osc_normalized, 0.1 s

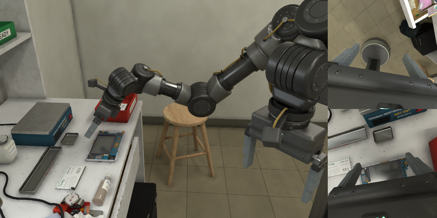R 555 -676 81, 40 -41 -82, -72 -69 -1, 110. L 527 -6 275, 0 0 -100, 0 -100 0, 110. Camera 960 191 656, -56 -67 -49, -76 65 -1

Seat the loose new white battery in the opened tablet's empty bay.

[0.096, 0.087, -0.021, -0.021, -0.025, 0.003, -1.00, 0.000, 0.000, 0.000, 0.000, 0.000, 0.000, -1.00]
